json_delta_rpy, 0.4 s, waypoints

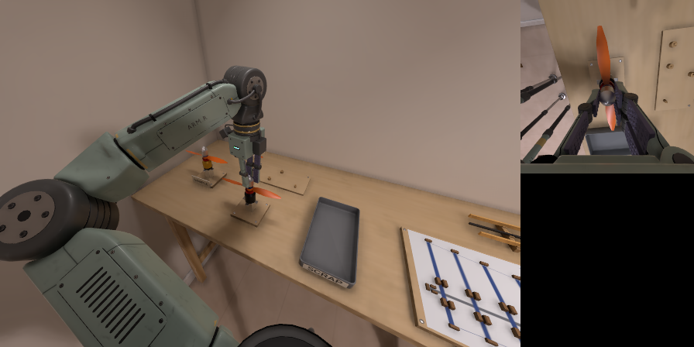R 601 182 143, 0 0 -100, 97 -26 0, 22. Base. Head 18 37. Camera 238 27 461, 75 25 -61, 32 -95 0

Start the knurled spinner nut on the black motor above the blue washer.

{"arm": {"position": {"x": 0.0, "y": -0.1, "z": 0.0}, "rotation": {"roll": 0.0, "pitch": 0.0, "yaw": -55.4}, "grip": 0.12}, "base": {"forward": -0.2, "left": -0.1, "turn_left": 0.0}}
